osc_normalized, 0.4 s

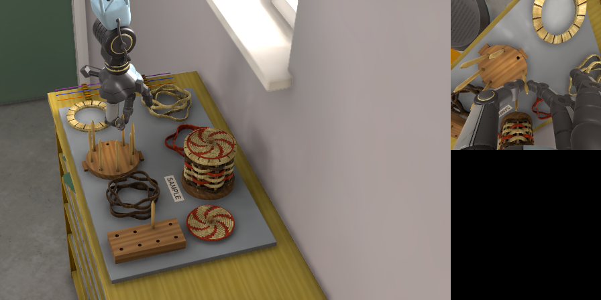R 622 186 120, 7 7 -99, 74 66 10, 1, tips 0 -14 175, 30 95 177, 0 11 177, -30 95 176. Base. Camera 119 -1235 1315, 38 66 -65, 89 -45 7

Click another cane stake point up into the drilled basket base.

[0.000, 0.001, 0.008, 0.000, 0.000, 0.000, 0.97, 0.000, -0.131, 0.058, 0.000, 0.000, 0.000, 0.000, 0.199, 0.110, 0.000, 0.000, 0.000, 0.000, 0.000, 0.000]
